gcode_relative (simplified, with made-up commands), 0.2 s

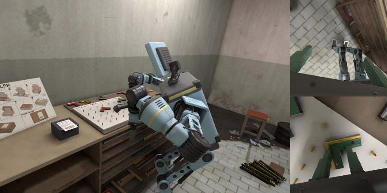R 413 -268 919, 0 -1 -100, -100 -5 0, 32. L 372 381 1042, 0 -26 -97, 0 -97 26, 110. Base. Camera 368 1128 1486, -5 -94 -34, -99 1 11

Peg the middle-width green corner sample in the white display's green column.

T1 G91 G1 X-10.1 Y-29.6 Z21.3 A0.3 B-0.1 C-2.8 S52.1
M100 (base) 0.3 -0.1 0.0
